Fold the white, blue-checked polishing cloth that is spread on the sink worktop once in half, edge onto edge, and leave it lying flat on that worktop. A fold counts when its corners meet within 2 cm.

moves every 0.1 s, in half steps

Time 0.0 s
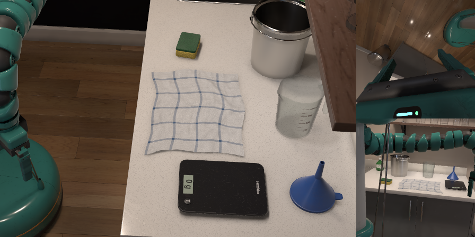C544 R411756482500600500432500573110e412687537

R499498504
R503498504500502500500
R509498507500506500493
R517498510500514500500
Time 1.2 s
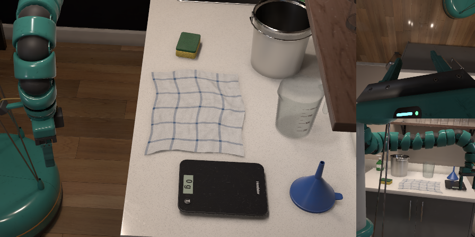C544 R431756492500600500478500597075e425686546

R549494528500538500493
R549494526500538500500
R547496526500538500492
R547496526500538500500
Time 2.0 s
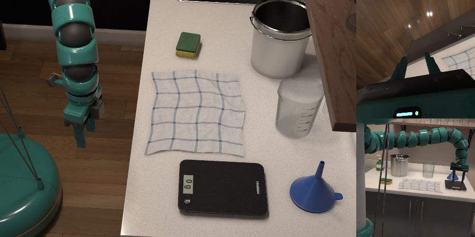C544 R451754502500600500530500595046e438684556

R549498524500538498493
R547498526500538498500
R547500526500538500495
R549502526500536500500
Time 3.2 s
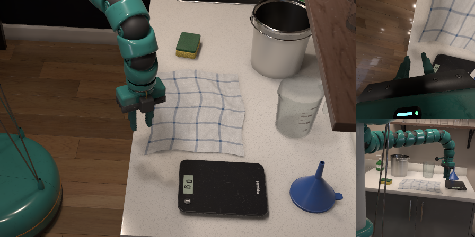C544 R484759518499600500592500539029e456685565

R534510518500528498500
R524506515498522500500
R517504510498514500500
R509502507500508498500
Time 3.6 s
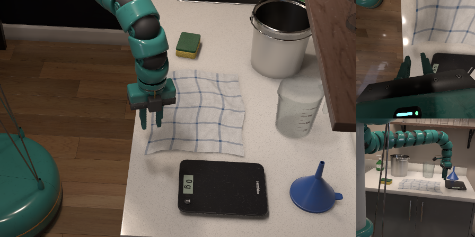C544 R490761520500600500597500525027e459687567

hold
hold
R496498501500500500500
hold
R498502502
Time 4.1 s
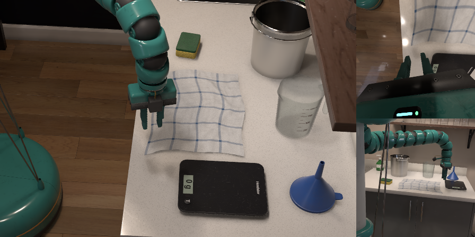C544 R490761521500600500597500524027e460686567

R498510504
R497520508
R498532512
R500544514
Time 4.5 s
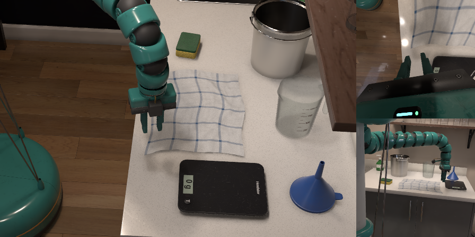C544 R490767522500600500597500524027e460689567

R500554514
R500558514500498500500
R500560512
R499554506
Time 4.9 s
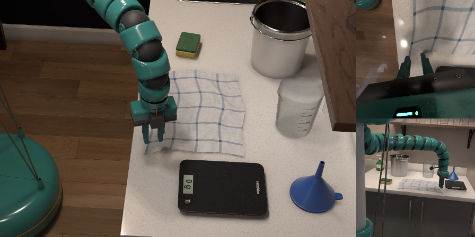C544 R491779524500600500597500525027e461696568

R498546504
R498536504
R496526503
R496514501
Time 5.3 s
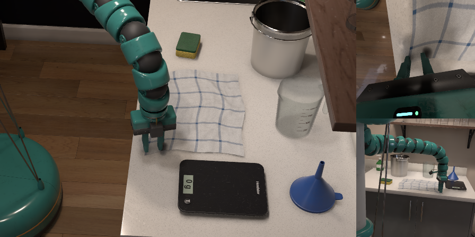C544 R490788525500600500597500525027e461701567

hold
hold
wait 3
R496494501
hold
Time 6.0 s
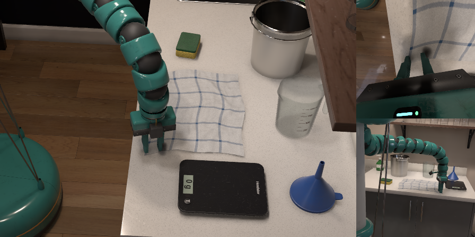C544 R490788525500600500597500525027e460701567

hold
hold
hold
R496500501
R496504501
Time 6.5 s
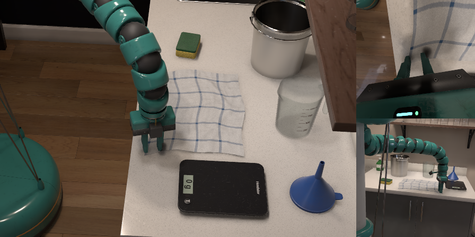C544 R490788525500600500597500525027e460701567

R498504502
R498504502
R498506502
R498504502500500500495
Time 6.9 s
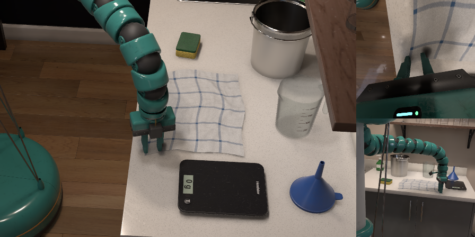C544 R490788525500600500597500525027e460702567

R500504502
R502504502500500500490
R504504502
R502504502500500500494
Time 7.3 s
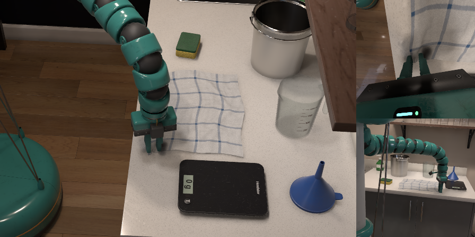C544 R491788525500600500597500525012e461702567

R503504504
R503504504500500500497
R505502505
R504502502500500500495
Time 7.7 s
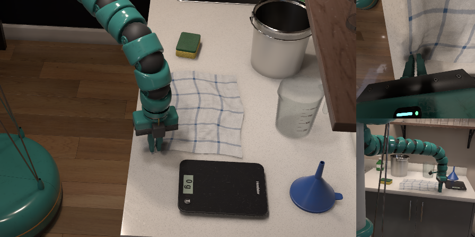C544 R492788525500600500597500525008e461703567

R506504503
R506502503
hold
hold
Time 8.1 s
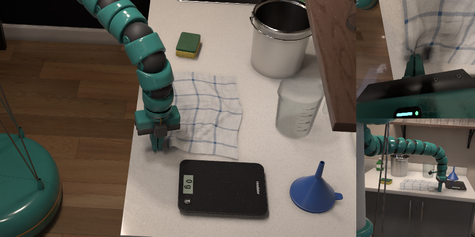C544 R493788526500600500597500525002e462703567

hold
hold
R503490504498498498500
R509480507497494496500
R517460512495488495500
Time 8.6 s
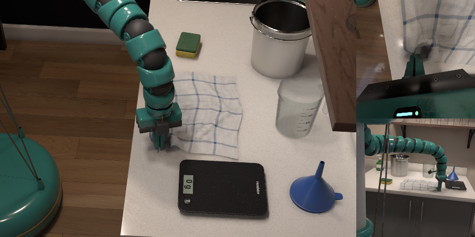C544 R495787526501600499596499527002e462701569

R518444518495484495500
R525434525493482493500
R529430528493482493500
R532428530493482493500
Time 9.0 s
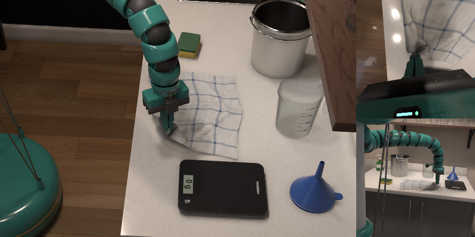C544 R501772532507600494591496541002e464691577

R534432531495484493500
R538432535495488493500
R540434535495490495500
R546438534495490495500
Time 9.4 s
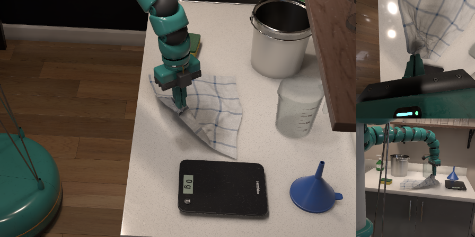C544 R508760538512599492587494548002e466683586

R551442531495488493500
R558454523493490489500
R565468512492492487500
R564494492492502483500
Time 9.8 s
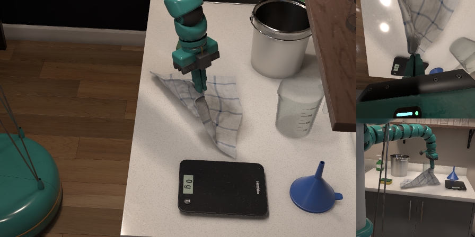C544 R523750543520597487583490555002e470679591

R556518471493514477500
R546538457493520475500
R541548451493520475500
R535556448493520475500
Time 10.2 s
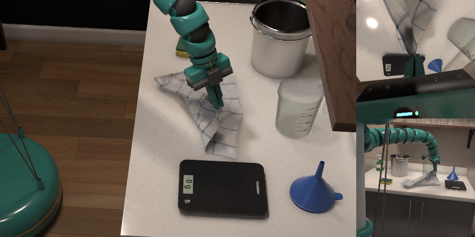C544 R533757536532593480587480545002e472685586

R530558451495520477500
R521552460499522478500
R514546466503524478500
R511536473505526478500e494556481
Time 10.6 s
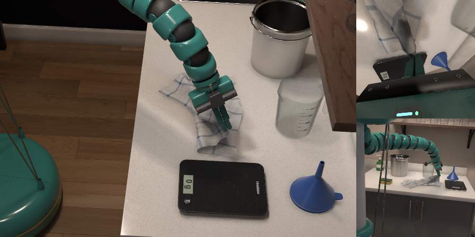C544 R539768527541587473589467532002e472696581

R509532479506528481500
R504530482506526483500
R504522484506522485500
R503516488505518489500
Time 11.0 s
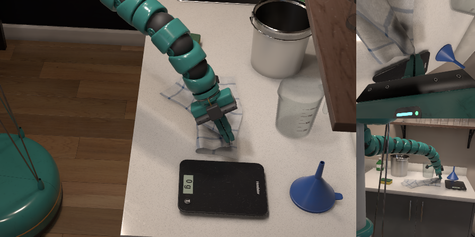C544 R542775523547583469588455512002e471704579

R499510492503512492500
R496504498501506494500
hold
hold
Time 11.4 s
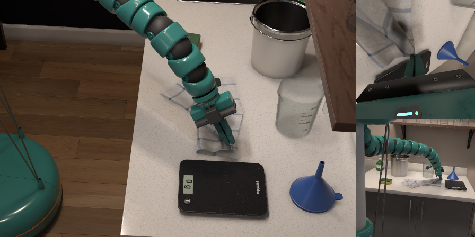C544 R542777522548582468587452508002e471706578

hold
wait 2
R490490501500500502500
R482482500502500502500
R472474498501502504500
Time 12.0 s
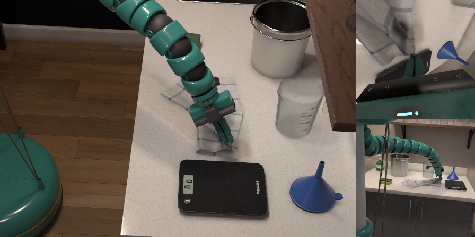C544 R540776522547582468588453508002e471704579

R464470499501502506500
R456476498503500508500
R452486498503500508500
R460492497503502506500
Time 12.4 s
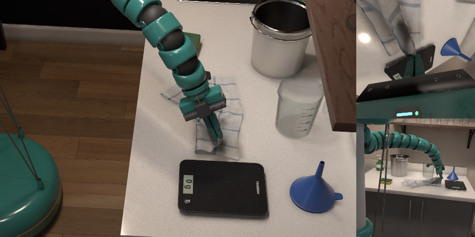C544 R532771522543585470590457507002e468696579

R470496500503502506500
hold
hold
R496498499
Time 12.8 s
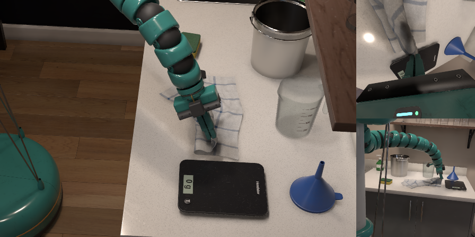C544 R529771521540587471591459505002e467695579

hold
hold
R496498501
hold
R496498501
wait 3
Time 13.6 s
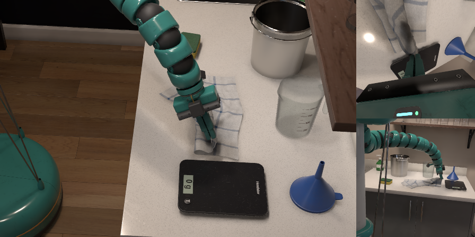C544 R529771522540587471591459505002e467695579

R484498500500500502500
R472500500e492512503
R466500500501500504500e487520504
R470502500501500504500
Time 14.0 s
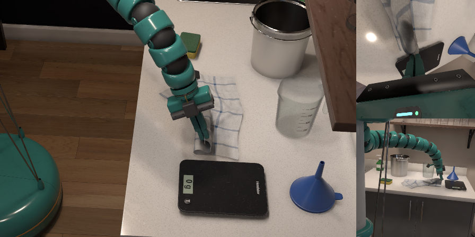C544 R523772521538588471592462505002e465695581

R480500499
Re502512498
R496498499
hold
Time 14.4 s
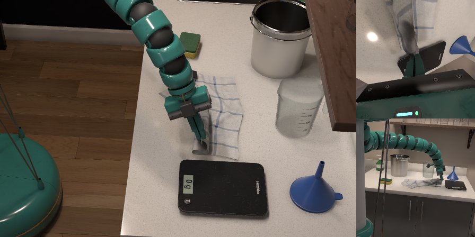C544 R523772521538588471592462505002e464697581

hold
hold
hold
R502504500
R510512499
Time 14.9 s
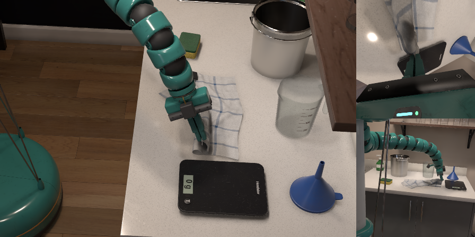C544 R523773521538588471592462505002e465698581

R520520499500500498500
R529524498499500496500
R534524498499500494500
R538524499499500494500
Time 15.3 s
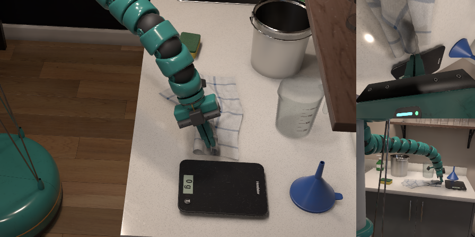C544 R530779520539587471592460505002e467704579

R536526499497498494500
R534524498497498492500
R528516500
R518510500499500496500
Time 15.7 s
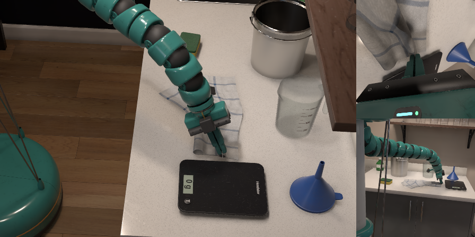C544 R538784520542585470590457506002e469711575

R506504501e501516492
hold
R496496503
hold
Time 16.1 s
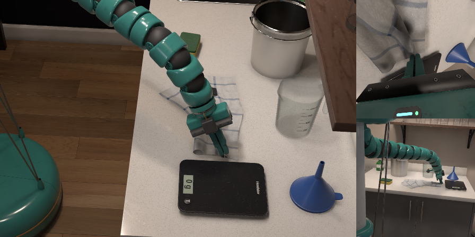C544 R539785520543585470590457507002e469713575

R494496501
R496496501500500498513
R502494502
R506492503500500500526
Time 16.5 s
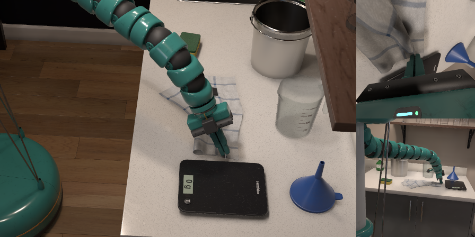C544 R539784520544585469590456506008e469713574

R510490503
R508490503
R502488502
R496488503e487508488
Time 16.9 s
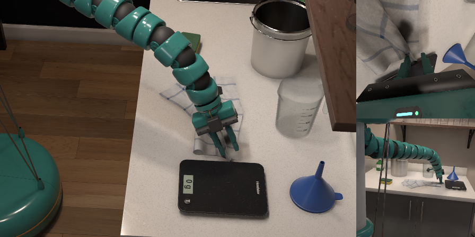C544 R542783520543585470590456507028e469712571

R491482507e481532494
R489476509e480536501
R488466515502496500500
R485458524503492506500
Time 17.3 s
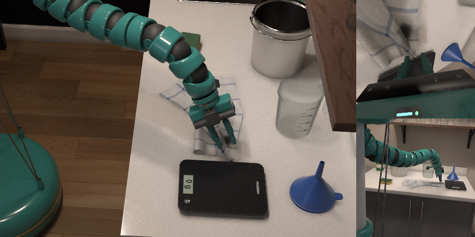C544 R540777522543585471590457507028e465720571

R477452537502486512500
R465456552504480519500
R455466567505476523500
R450474576505476525500
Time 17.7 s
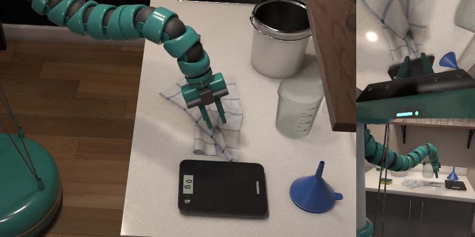C544 R531769534535591479593469519028e463722576

R445488586505474527500
R445496588505474525500
R455500571505478521500
R468504548504484515500
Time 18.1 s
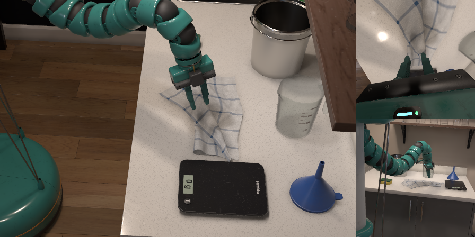C544 R521769550524596486592482534028e462725585

R478504533503488510500
R480504530503490508500
R478504529503490510500
R478502531503488508500
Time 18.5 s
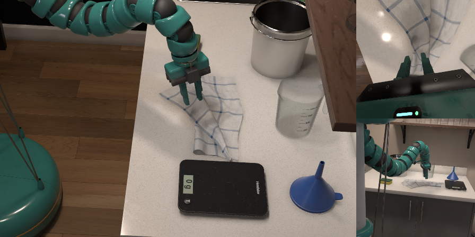C544 R517770555519598490591486540028e461727589

R473502541505484511500
R467508550504484513500
R463514550502484512500
R458518557499480510500e481492556
